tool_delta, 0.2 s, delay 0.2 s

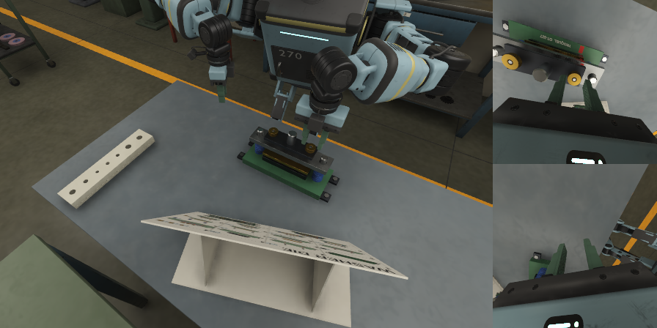R -90 519 696, 0 100 0, 6 0 100, 33. L 168 488 448, 0 100 0, 88 0 -48, 33. Base. Camera 650, -1 79 61, 100 2 0

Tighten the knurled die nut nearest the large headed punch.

L500496478500500433500 B500500500
